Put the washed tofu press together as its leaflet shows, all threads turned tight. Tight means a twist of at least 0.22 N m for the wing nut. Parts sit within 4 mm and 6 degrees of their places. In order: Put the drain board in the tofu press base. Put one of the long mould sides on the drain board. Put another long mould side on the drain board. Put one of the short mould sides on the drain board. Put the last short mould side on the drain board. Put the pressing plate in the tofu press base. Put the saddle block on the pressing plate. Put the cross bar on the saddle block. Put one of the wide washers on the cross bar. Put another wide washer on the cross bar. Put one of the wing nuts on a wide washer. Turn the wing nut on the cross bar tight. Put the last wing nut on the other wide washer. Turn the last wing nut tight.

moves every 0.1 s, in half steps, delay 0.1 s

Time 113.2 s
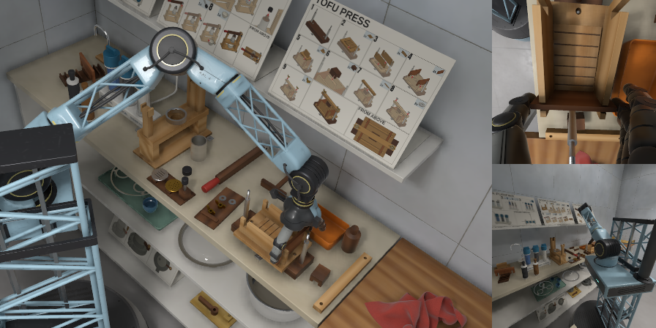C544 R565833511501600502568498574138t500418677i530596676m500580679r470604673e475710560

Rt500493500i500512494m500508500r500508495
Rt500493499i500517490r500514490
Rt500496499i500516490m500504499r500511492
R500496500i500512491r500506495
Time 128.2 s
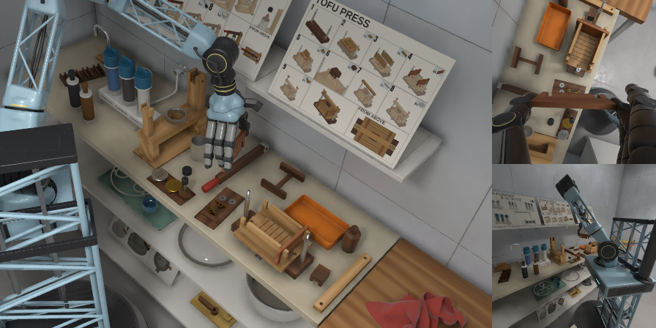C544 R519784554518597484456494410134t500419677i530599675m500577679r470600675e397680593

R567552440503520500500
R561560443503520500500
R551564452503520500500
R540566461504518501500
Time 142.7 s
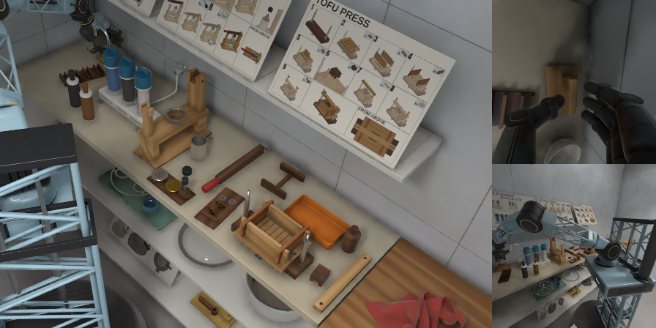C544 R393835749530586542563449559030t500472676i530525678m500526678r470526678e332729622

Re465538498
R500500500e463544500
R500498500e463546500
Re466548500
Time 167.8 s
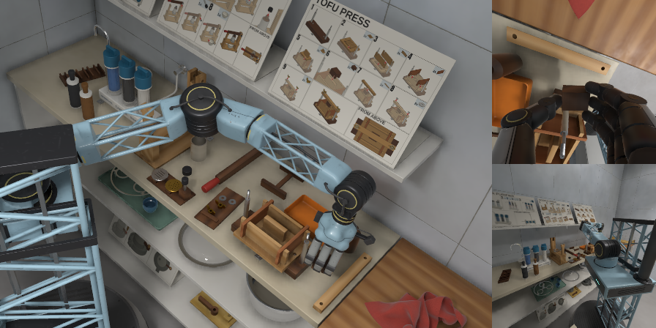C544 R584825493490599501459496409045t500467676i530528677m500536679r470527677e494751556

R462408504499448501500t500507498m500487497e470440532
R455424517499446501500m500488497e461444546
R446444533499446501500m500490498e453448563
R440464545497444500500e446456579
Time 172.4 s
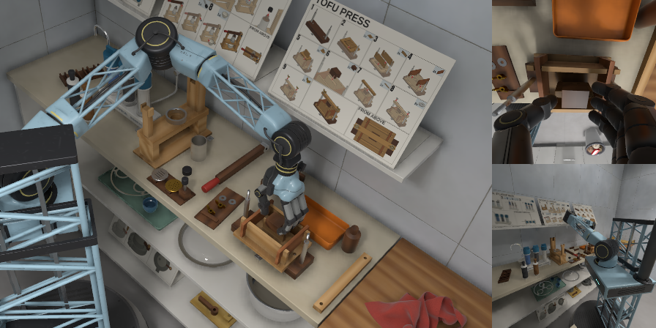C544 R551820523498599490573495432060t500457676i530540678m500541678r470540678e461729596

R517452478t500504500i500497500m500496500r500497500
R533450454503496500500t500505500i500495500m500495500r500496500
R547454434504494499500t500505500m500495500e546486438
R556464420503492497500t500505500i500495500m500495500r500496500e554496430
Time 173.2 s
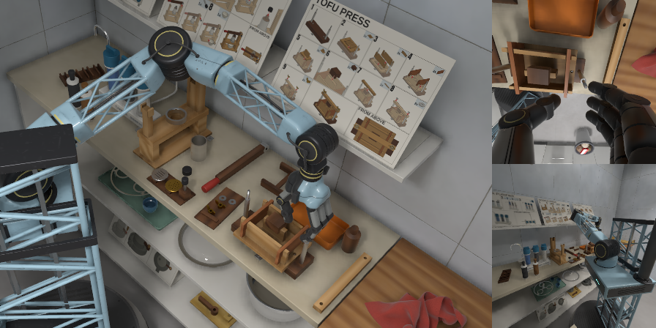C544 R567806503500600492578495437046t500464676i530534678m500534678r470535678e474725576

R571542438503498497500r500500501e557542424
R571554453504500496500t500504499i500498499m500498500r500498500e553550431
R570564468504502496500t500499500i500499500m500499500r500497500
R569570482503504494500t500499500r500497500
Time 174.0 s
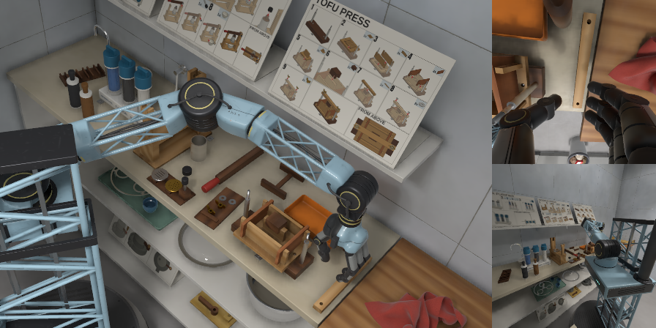C544 R594828488501600496576497435043t500465676i530532678m500532678r470532678e494746549

R545580520e520562480
R528564514501504496500
R515540510
R507518504
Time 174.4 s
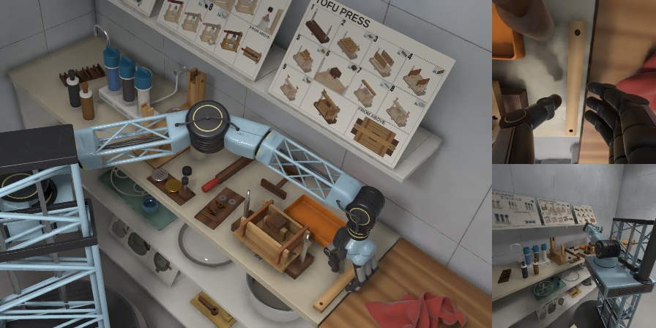C544 R604844491502600496574496432043t500465676i530532678m500532678r470532678e499759544

hold
R499500501
hold
hold
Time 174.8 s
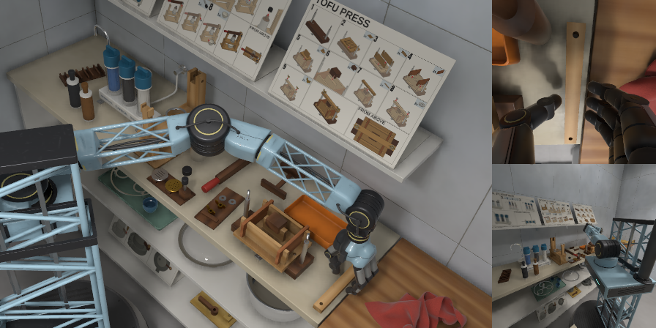C544 R605846492503600497573495432043t500465676i530532678m500532678r470532678e499760544

hold
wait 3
R499506499
R496512499
R496518499
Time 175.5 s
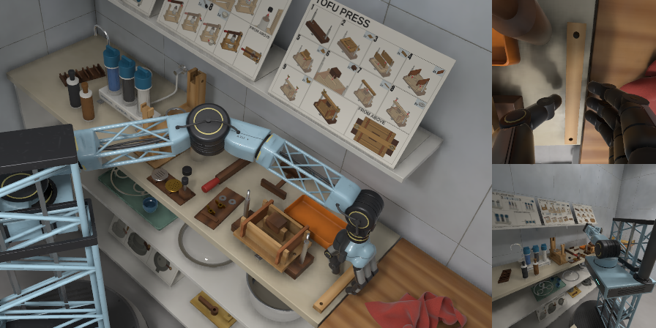C544 R604847492504600497573495432043t500465676i530532678m500532678r470532678e499760544

R499516499
R500516500
R500512500
hold
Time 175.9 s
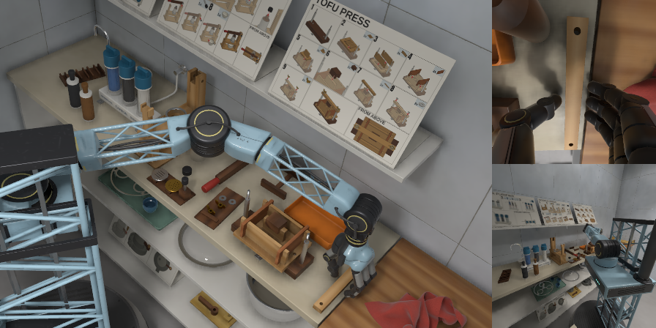C544 R604850491503600497573495432043t500465676i530532678m500532678r470532678e499762544

hold
R500502500
hold
Rt500501500i500498500m500498500r500498500
Rt500505500i500495500m500495500r500495500
Rt500508500i500491500m500492500r500491500
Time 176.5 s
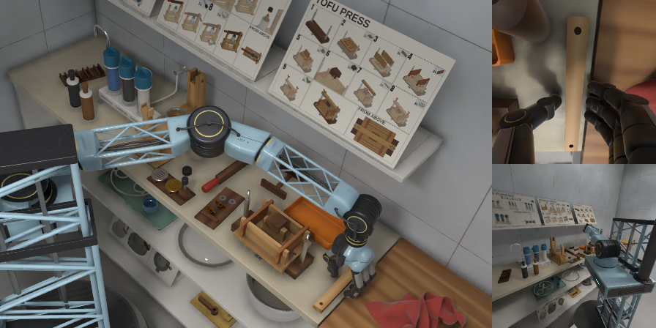C544 R604850491503600497573495432042t500466676i530531678m500532678r470532678e499762544

Rt500511500i500489500m500489500r500489500
Rt500511500i500495500m500494500r500495500
Rt500504500i500495500m500495500r500495500
Rt500503499i500498499m500498499r500498499
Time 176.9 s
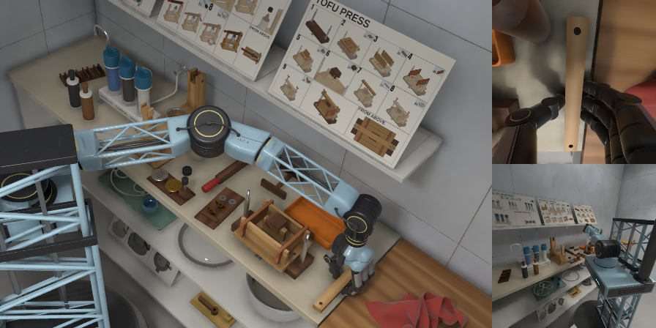C544 R604850492503600497573496432027t500473676i530523678m500523678r470523678e499762544

Rt500511496i500493498m500493498r500493498
Rt500519492i500489496m500490496r500489496
Rt500521491i500489496m500489496r500489496
Rt500522491i500488496m500489496r500488496
Rt500521492
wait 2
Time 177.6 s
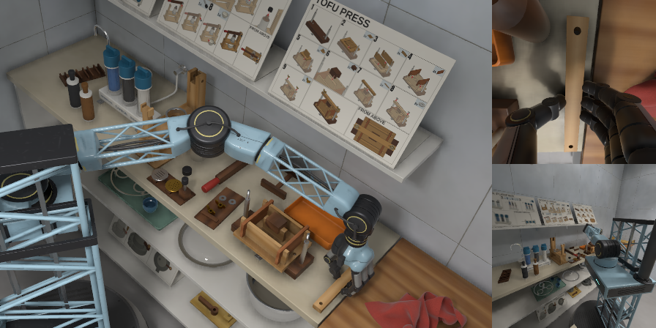C544 R604850492503600497573495432024t500474675i530522678m500522678r470522678e499762544

R499480499
R496456499500504500500
R484428501500514500500
R470412504500526500500e481446532
R456402507500538500500e476442546
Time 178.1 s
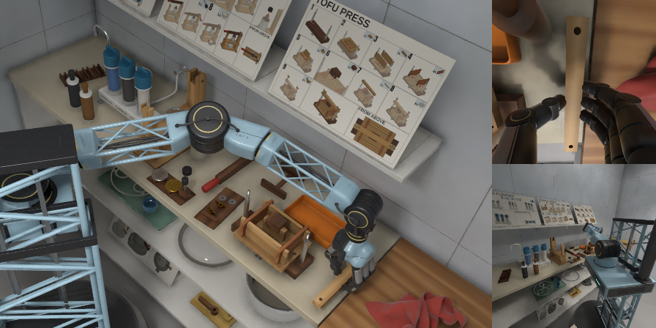C544 R603843491503600497570495429024t500474675i530522678m500522678r470522678e498757545

R448400507499546501500
R443404505499550501500
R442404509499552501500
R438410514500554503500e466452548
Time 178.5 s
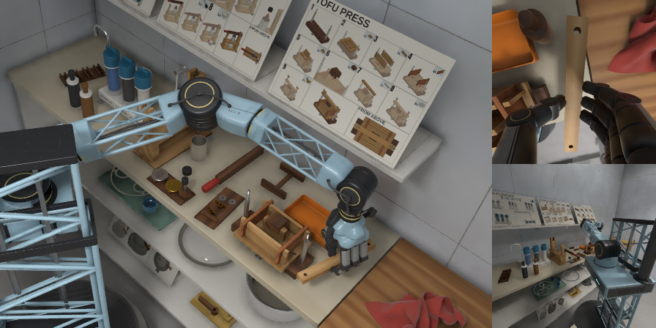C544 R593824492503600496547495412024t500474675i530522678m500522678r470522678e492745555

R433418523500558503500e466462553
R433434532499558504500
R432446542500558503500
R430462552500560503500
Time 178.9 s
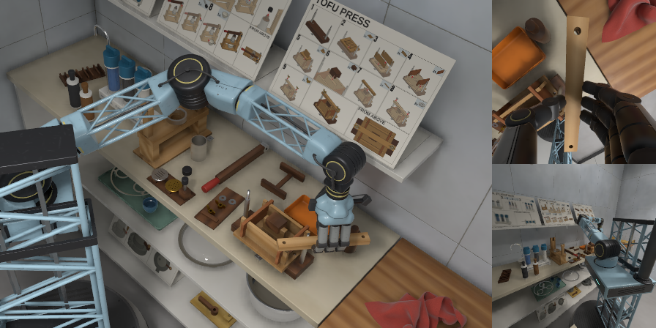C544 R580808496500600495509495401024t500474675i530522678m500522678r470522678e485735565

R427474560499562501500e453490577
R427488569499562501500e450502583
R427500574499562501500e447508583
R429508573500560503500e447510577
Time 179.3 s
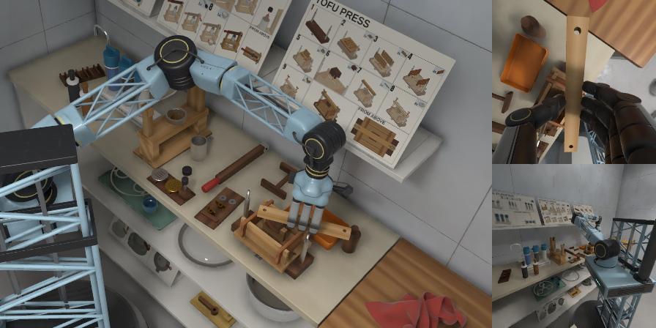C544 R566802508498600496468495405024t500474675i530522678m500522678r470522678e475732581

R434512567500554503500e450512569
R451518550500540503500e463514551
R471520531499524501500e478516532
R487516513501510501500
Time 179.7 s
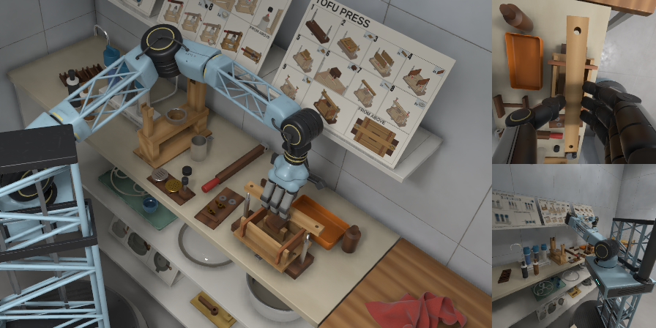C544 R553805521496600497436495423024t500474675i530522678m500522678r470522678e465734594

R496506504501504501500
hold
hold
hold
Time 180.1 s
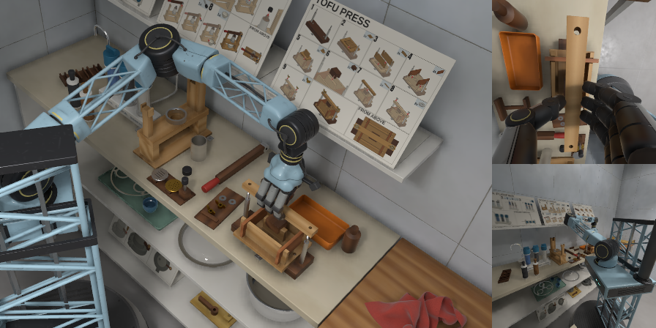C544 R552807522496600497432495427024t500474675i530522678m500522678r470522678e464735596

R499500499
hold
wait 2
R500506503
R500512503
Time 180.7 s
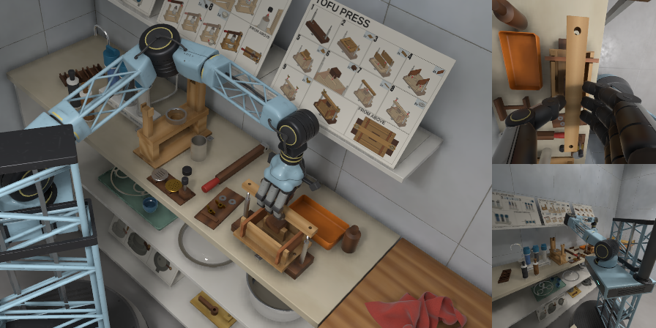C544 R552807522495600497432495427024t500474675i530522678m500522678r470522678e464735596

R500518503
R500516500
R500520500
R500524500
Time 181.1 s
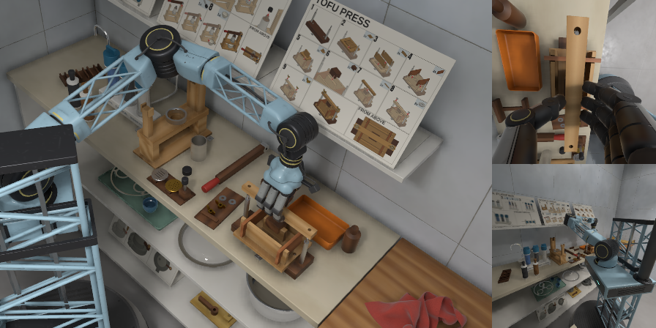C544 R552810523495600497432495427024t500474675i530522678m500522678r470522678e464736596

R499528499e503518506
R499528499e504522507
R499528499
R500526500
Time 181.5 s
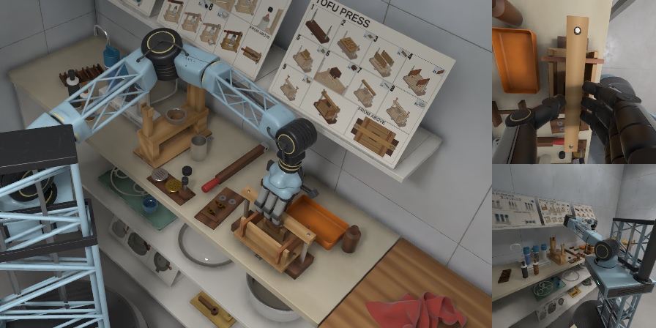C544 R552815523495600497432495427024t500474675i530522678m500522678r470522678e465739597

R500516500
R500506500
hold
hold
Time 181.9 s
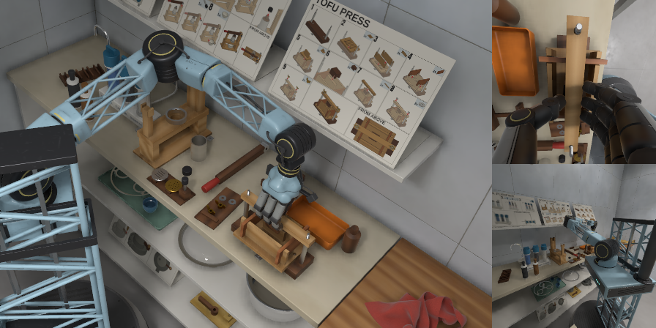C544 R552819523496600497432495427024t500474675i530522678m500522678r470522678e465741598

Rt500514496i500496499m500493499r500496499
Rt500499504i500517505m500510504r500517505
Rt500466508i500556504m500537507r500556504
Rt500444505i500583491m500557503r500583491
Rt500441499i500576482m500556497r500584476
Rt500458494m500537493
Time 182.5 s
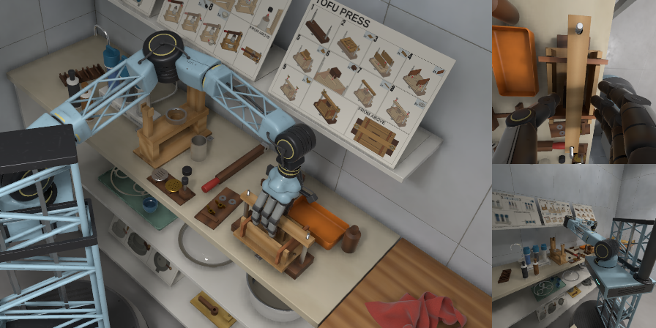C544 R552819523495600497432495427077t500452683i530569684m500553685r470569684e465741598

Rt500476493i500519489m500518494r500525483
Ri500515489r500507494
Ri500512491m500503499r500505496
R500494500
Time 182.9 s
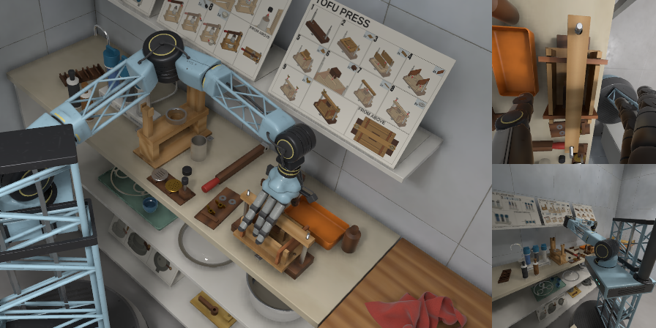C544 R552819523495600497432495427152t500410678i530616664m500589678r470620661e465741598

R500482500r500505496
R497472500r500502498
R497466500
R499470504500496500500t500503500m500496500
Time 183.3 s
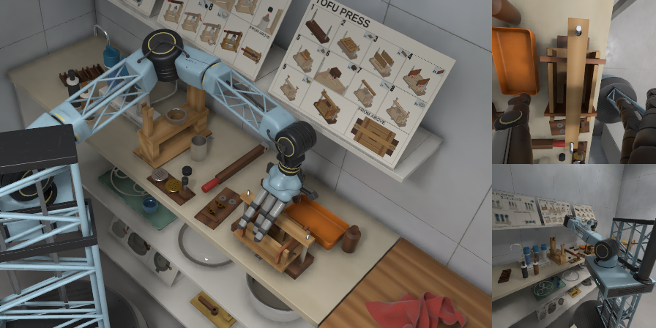C544 R552816523495600497432495427152t500407676i530624657m500591678r470624657e465739597

R497476508500490500500t500507500m500493500e490490504
R493482515500480500500t500510500m500490500e484490510
R490486521500470500500t500510499m500490500e480486514
R487488527500460500500t500509499m500490500e474480517
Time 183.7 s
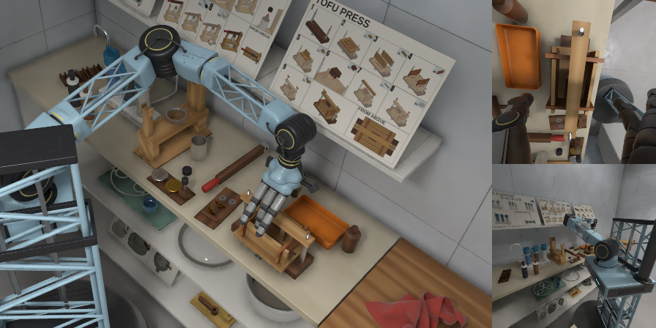C544 R551811524496600497437495422146t500414677i530625657m500583678r470622660e463736598

R484492532500452500500t500508499m500490499e469478520
R483494539500448500500t500507500m500489500e464478521
R483494539500446500500t500507500m500489500e463476519
R481496538500446500500t500507500m500489500e464476518
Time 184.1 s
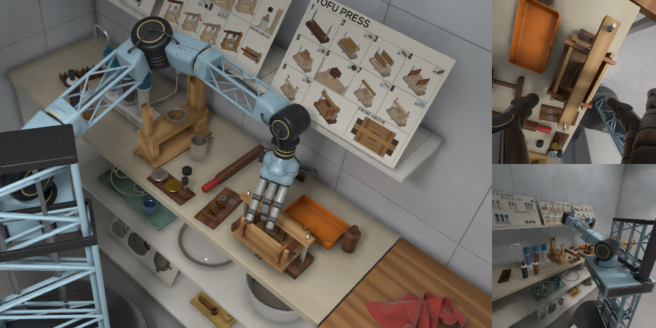C544 R548809531497600496465495406122t500424676i530625657m500570678r470622660e457732602

R481496538500446500500t500507500m500489500e466476517
R481496538499448501500t500508500m500488500
R481498538499448501500t500508500m500488500
R480502537501448501500t500509500m500488498
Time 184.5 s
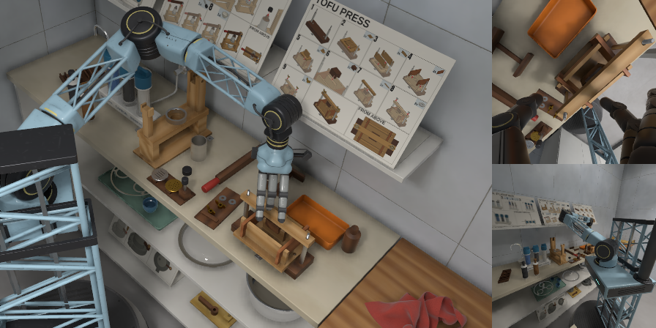C544 R545809538499600495502495400102t500432676i530625657m500557678r470622660e449727605

R480504537501446501500t500509500m500488493e466476511
R478508532500448500500t500509500m500489488e465480512
R477512534500448500500t500509500m500489485e466480511
R474514531501450501500t500509499m500490488e467478507
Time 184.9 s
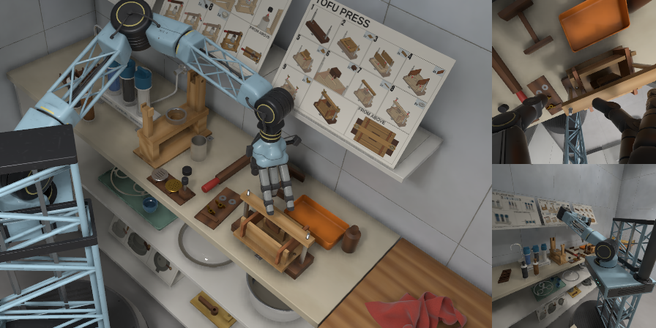C544 R541810546501600495539495408077t500441676i530625657m500541672r470622660e442722607

R474516528500450503500t500509498m500490493
R474520528499452501500t500510493m500490498
R473522527500450500500t500511488m500494499
R471526525501450501500t500511484m500495500e473480504
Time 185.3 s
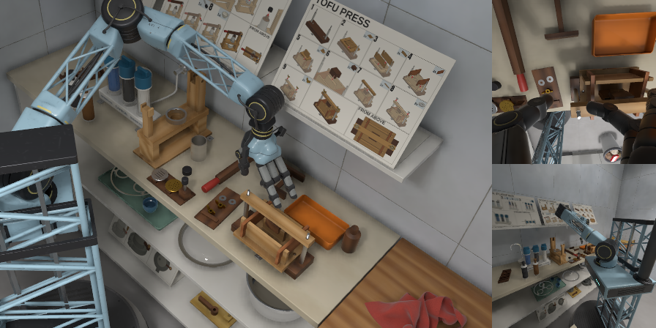C544 R536813552501600496569496427054t500451674i530625657m500529660r470622660e436717609

R470530524500450503500t500511487m500498500e477486505
R469536525499450501500t500510492e477488505
R469538525499452501500t500508497e477486503
R469538522500452503500t500506500e480486500
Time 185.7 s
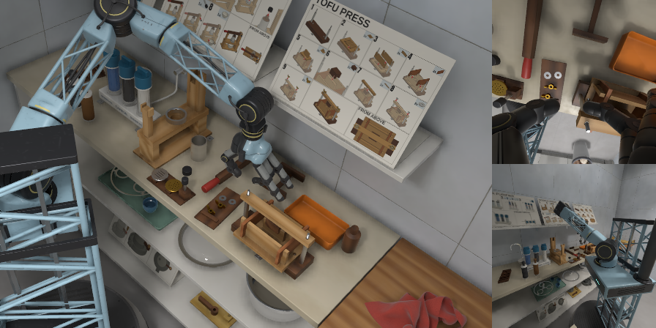C544 R530819557502600496590497456035t500466658i530625657m500525660r470622660e430713609

R467542524500450503500t500498503m500499500e483488500
R466546525499448501500t500501500i500498502m500495498r500501499
R464548527497448503500t500502500i500501500m500499500r500503497
R466550525497448503500t500502499
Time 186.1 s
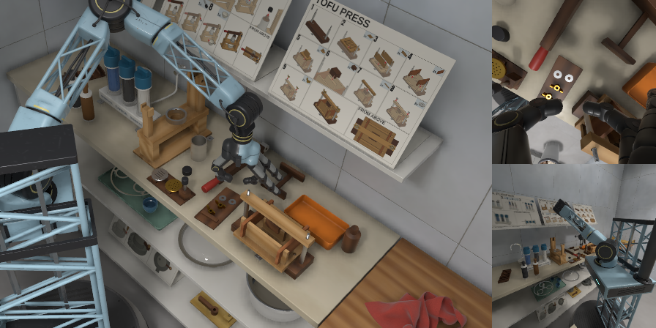C544 R523828562502600497600498490031t500469659i530624657m500524660r470622660e427711609

R466552525497448503500t500504500m500503501r500505496e487496504
R469550525499452501500e489500506
R472548522499456501500t500502500m500501500r500503497e491502506
R480542517499468501500
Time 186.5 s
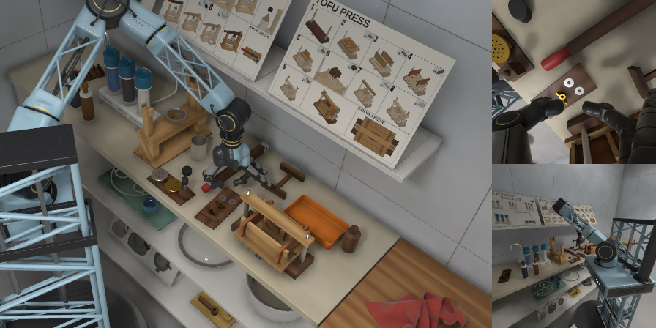C544 R516838567502600496596500526028t500472658i530624657m500524660r470624658e424710610

R487534510499480501500
R493522504
hold
R500500500501500499500
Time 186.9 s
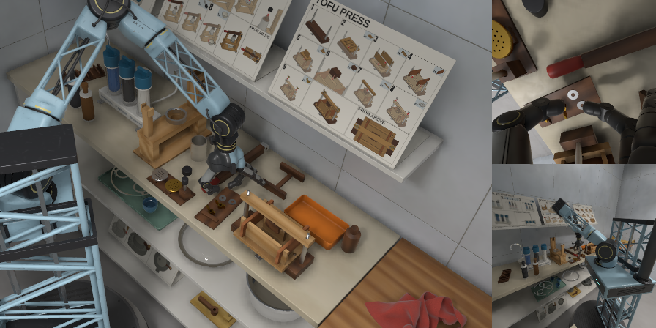C544 R513845570502600495591501542028t500473658i530624657m500524660r470625657e424711611

hold
hold
hold
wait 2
R499514499
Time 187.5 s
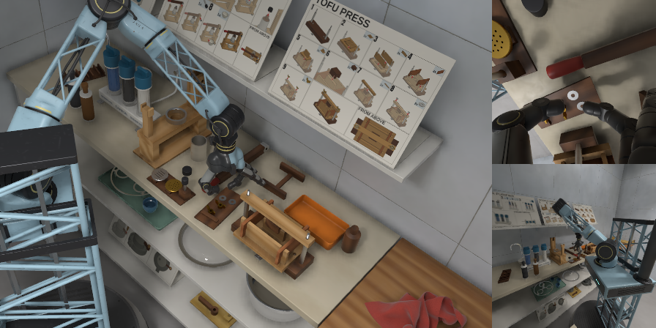C544 R513846570502600495591500542028t500473658i530624657m500524660r470625657e424710610

R499530499
R500540497
R500536500499498499500
R500528500e508518509
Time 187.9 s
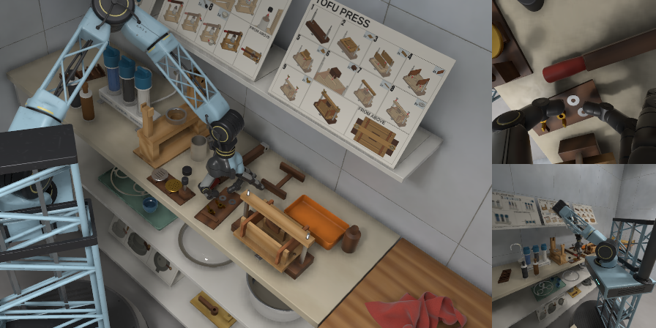C544 R513851569502600495591500542028t500473658i530624657m500524660r470625657e427713611

R499522501e507516507
R500512500e506510503
hold
R500504500m500501501
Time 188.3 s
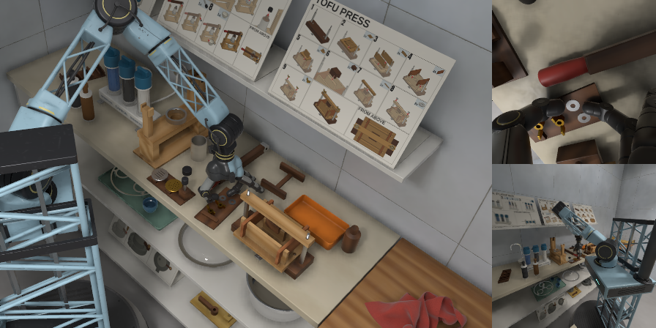C544 R513855569503600495590500543027t500473657i530624657m500524659r470625657e428715612

hold
Rt500500501
Rt500503501m500498501
R500502500t500506501m500494501
Rt500509501m500491501
R500502500t500499500m500500501
Rt500501499i500498501m500498499r500496503
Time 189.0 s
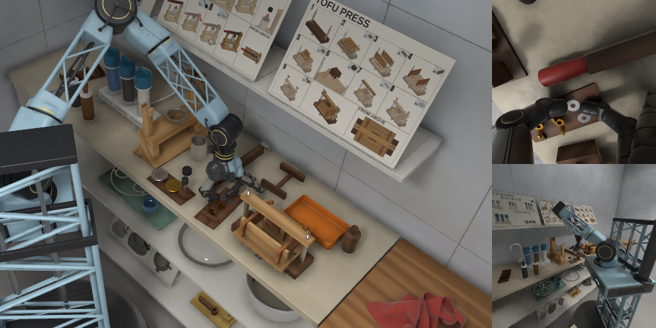C544 R513855569503600495590500543015t500479658i530624657m500518660r470625657e428715612

R500500500t500502499i500494505m500497498r500493506
Ri500492507r500493506
Ri500494505r500492506
Ri500496503m500497499r500492506
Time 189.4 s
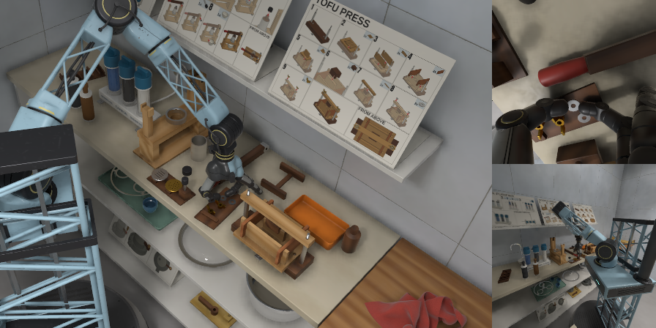C544 R513855569503600495590500543015t500479657i530616664m500517659r470618662e428715612

Rt500503499i500496503m500496499r500492506
Ri500496503r500492505
R499498499r500492505
R499480499r500493504
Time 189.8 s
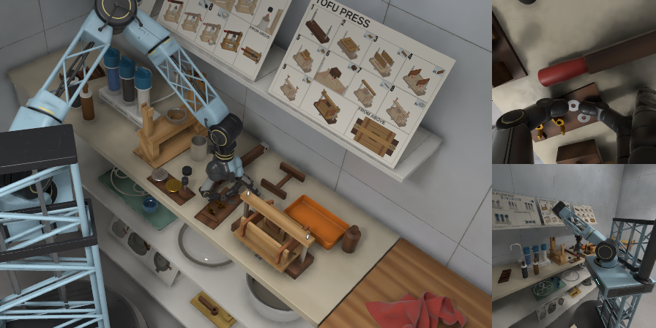C544 R513854569503600495590499543014t500479658i530614666m500517659r470609669e428715612

R501458499i500497502r500492504
R513432490m500495498
R524414479e490466479
R538404468i500499501e500466475
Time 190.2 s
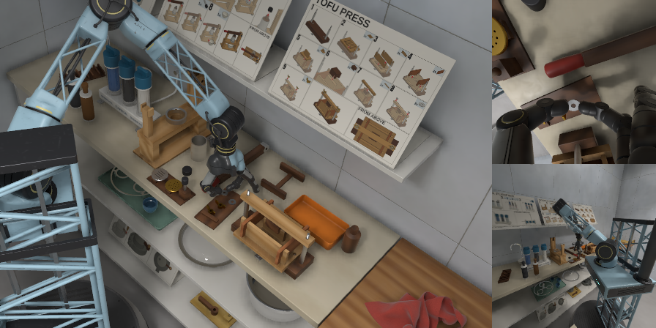C544 R515845568503600495590499543014t500479658i530611668m500517659r470601673e426711610

R546402461i500497502e510470470
R553406457500498500500e519472468
R554412452i500499500e526478466
R558418448499498501500e534482466
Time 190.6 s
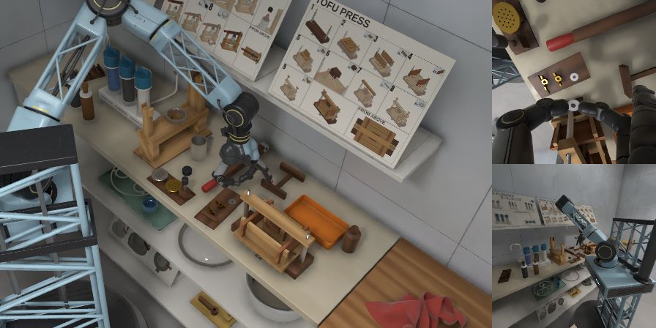C544 R524825560503600495590499544014t500479658i530608670m500517660r470600673e427704604

R561428443499498501500i500499500e544490462
R567442434i500496502e556496460
R569456424500498500500i500494503e563502455
R573468417500496500500i500494503e573508451
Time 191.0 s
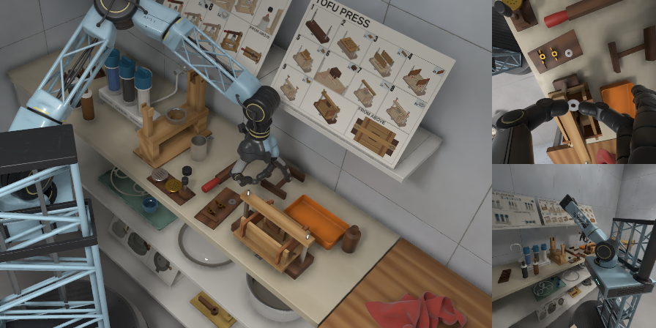C544 R537812548503600495589500545014t500479658i530606671m500517660r470600673e435701597

R574480413500496500500e578516448
R574490410500496500500e581520446
R574498407500496500500e580524441
R573502406500496500500e578528437
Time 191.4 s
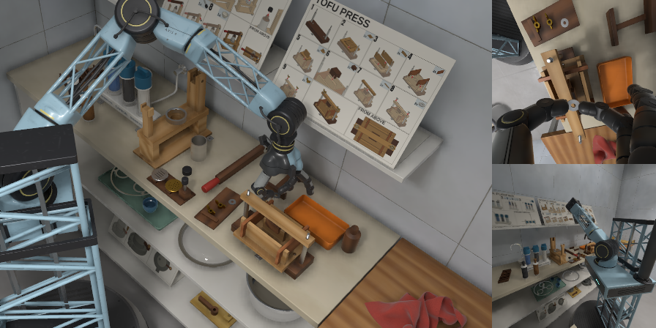C544 R552808531502600495588501547014t500479658i530601673m500517660r470600673e450704586

R573504409501494499500e577530436
R570508412e573532434
R566514416500496497500e567532437
R549520435e550530451
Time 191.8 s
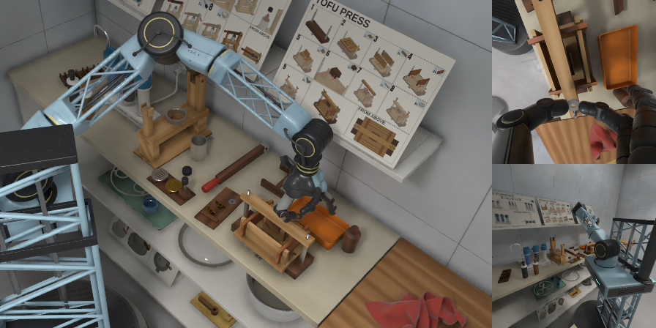C544 R567809512502600495586501550014t500479658i530601673m500517660r470600673e466710573

R530522459500498497500e531522469
R513516485
hold
hold
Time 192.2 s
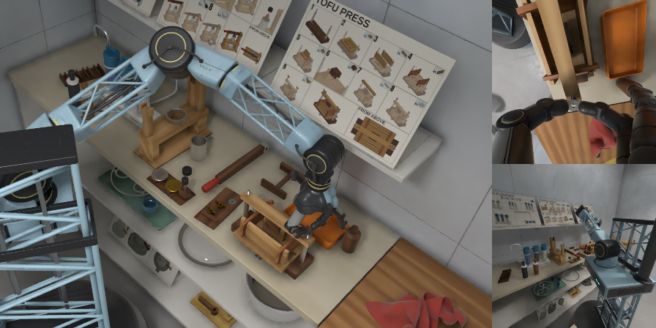C544 R572813505502600495586500551014t500479658i530601673m500517660r470600673e474715566

hold
hold
hold
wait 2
R500506500
